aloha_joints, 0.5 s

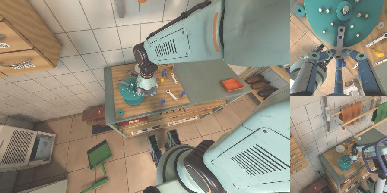R joints -19 -3 121 -5 51 90, 333 115 136, 0 1 -100, 37 -93 0, 20, tips 0 -17 146, 14 9 146, -17 10 146. Torso joints 124. Base. Camera 53 194 596, 48 -12 -87, -25 -97 0
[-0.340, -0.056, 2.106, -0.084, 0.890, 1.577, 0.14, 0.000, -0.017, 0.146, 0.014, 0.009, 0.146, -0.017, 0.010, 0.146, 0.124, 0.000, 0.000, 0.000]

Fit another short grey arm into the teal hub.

[-0.339, -0.046, 2.115, -0.085, 0.871, 1.576, 0.03, 0.000, -0.007, 0.142, 0.001, 0.001, 0.139, -0.007, 0.003, 0.141, 0.124, 0.000, 0.000, 0.000]
